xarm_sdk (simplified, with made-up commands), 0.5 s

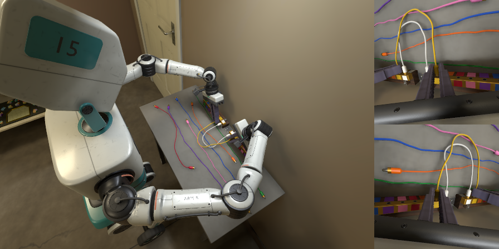R 578 -125 863, 0 42 -91, 2 91 42, 11. L 580 14 863, -2 -42 -91, 3 91 -42, 11. Base. Camera 141 -423 1693, 29 49 -82, 86 -51 0
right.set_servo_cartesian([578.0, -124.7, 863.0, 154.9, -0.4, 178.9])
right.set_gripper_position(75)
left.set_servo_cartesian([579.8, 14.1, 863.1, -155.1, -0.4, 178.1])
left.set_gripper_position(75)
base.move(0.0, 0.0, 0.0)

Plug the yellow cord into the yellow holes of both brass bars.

right.set_servo_cartesian([577.7, -126.2, 863.9, 155.0, -0.2, 178.3])
right.set_gripper_position(0)
left.set_servo_cartesian([580.5, 14.6, 864.9, -154.9, 0.2, 178.4])
left.set_gripper_position(0)
base.move(1.4, -0.1, 0.0)
